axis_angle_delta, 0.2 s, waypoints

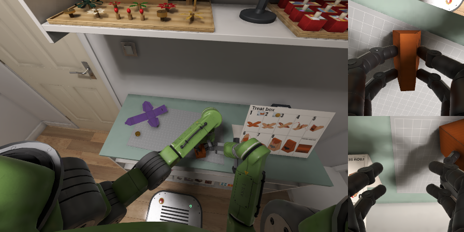R 389 -221 951, 41 0 -91, 0 100 0, 60, tips 18 -38 146, 18 38 147, -18 38 146, -18 -38 147. L 413 -107 891, -10 -3 -99, -28 96 0, 22, tips 18 21 146, 18 -18 146, -18 -18 146, -18 23 146. Base. Camera 105 9 1583, 58 9 -81, 15 -99 0

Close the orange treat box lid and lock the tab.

right position: -0.1 0.0 0.0; gripper: 6.0; thumb: 0.0 -0.1 0.0; index: 0.0 -0.1 0.0; middle: 0.0 0.0 0.0; ring: 0.0 0.0 0.0
left position: 0.0 0.0 -0.2; rotation: -0.98 0.00 -0.21 0.3; gripper: 2.2; thumb: 0.0 0.1 0.0
base: 0.0 -0.1 0.0
